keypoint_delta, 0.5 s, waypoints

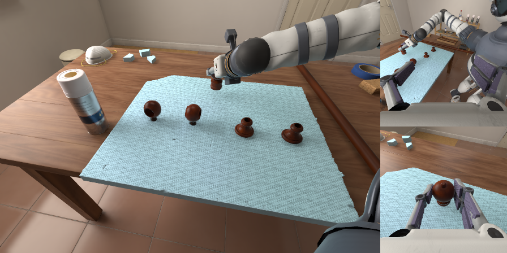R 91 287 532, -15 57 81, 98 -1 19, 44. L -204 88 99, 94 25 24, 27 -9 -96, 120. Camera 404, 0 71 70, 100 0 0

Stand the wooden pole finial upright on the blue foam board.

R482522481496501494476502498 L500500500
